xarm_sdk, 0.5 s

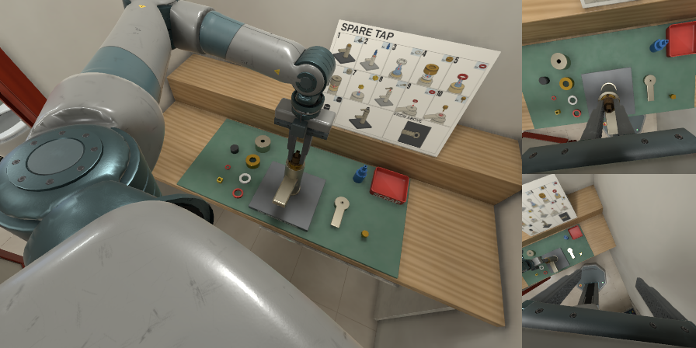R 463 -182 776, 4 -13 -99, -22 -97 12, 128. L 473 270 191, 0 -1 -100, 34 -94 1, 23. Base. Head 44 56. Camera 106 51 718, 40 39 -83, 70 -72 0
right.set_servo_cartesian([462.9, -181.8, 776.3, 172.9, -3.9, -12.5])
right.set_gripper_position(850)
left.set_servo_cartesian([472.8, 269.7, 191.4, 179.7, 0.1, 20.0])
left.set_gripper_position(150)
base.move(0.0, 0.0, 0.0)
head.move(44.2, 55.7)

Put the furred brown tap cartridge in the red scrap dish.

right.set_servo_cartesian([463.2, -181.9, 776.2, 172.9, -3.9, -12.5])
left.set_servo_cartesian([473.1, 269.7, 229.4, 179.7, 0.1, 20.0])
left.set_gripper_position(84)
head.move(44.1, 55.6)
